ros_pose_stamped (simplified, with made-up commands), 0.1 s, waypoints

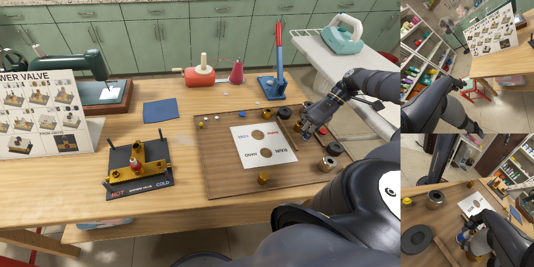R 303 -632 50, 0 0 -100, 4 100 0, 15, tips 15 31 124, 24 62 126, 6 61 125, -10 40 61, -21 40 55. L 291 466 314, 0 0 -100, -98 -18 0, 96, tips 15 12 123, 21 -106 124, 4 -106 125, -13 -107 122, -28 -104 102. Base. Head -30 50. Camera 117 -39 593, 56 -32 -77, -50 -87 0
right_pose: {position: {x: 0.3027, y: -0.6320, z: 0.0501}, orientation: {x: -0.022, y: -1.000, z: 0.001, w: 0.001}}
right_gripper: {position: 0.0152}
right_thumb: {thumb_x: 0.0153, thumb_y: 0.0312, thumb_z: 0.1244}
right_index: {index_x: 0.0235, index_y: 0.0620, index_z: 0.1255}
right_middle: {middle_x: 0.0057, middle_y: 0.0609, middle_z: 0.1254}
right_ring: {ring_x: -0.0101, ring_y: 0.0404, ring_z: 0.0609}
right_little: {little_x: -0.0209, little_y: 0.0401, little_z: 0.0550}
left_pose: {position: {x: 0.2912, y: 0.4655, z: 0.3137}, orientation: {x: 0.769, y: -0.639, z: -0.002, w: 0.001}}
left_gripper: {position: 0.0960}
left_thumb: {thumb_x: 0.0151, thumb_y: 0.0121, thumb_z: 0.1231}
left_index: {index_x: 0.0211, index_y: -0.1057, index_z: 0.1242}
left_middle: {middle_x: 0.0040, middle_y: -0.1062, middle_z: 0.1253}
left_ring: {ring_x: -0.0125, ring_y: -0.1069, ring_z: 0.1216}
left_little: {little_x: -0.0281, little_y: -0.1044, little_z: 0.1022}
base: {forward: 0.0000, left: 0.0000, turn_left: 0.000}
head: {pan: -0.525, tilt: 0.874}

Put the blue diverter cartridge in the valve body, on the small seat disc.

right_pose: {position: {x: 0.3027, y: -0.6320, z: 0.0587}, orientation: {x: -0.021, y: -1.000, z: 0.001, w: 0.000}}
right_gripper: {position: 0.0014}
right_thumb: {thumb_x: 0.0160, thumb_y: 0.0448, thumb_z: 0.1208}
right_index: {index_x: 0.0227, index_y: 0.0553, index_z: 0.1234}
right_middle: {middle_x: 0.0055, middle_y: 0.0543, middle_z: 0.1226}
right_ring: {ring_x: -0.0102, ring_y: 0.0404, ring_z: 0.0597}
right_little: {little_x: -0.0205, little_y: 0.0402, little_z: 0.0537}
left_pose: {position: {x: 0.2905, y: 0.4662, z: 0.3137}, orientation: {x: 0.767, y: -0.642, z: 0.001, w: -0.001}}
left_thumb: {thumb_x: 0.0150, thumb_y: 0.0120, thumb_z: 0.1231}
base: {forward: 0.0000, left: 0.0000, turn_left: -0.001}
head: {pan: -0.518, tilt: 0.874}
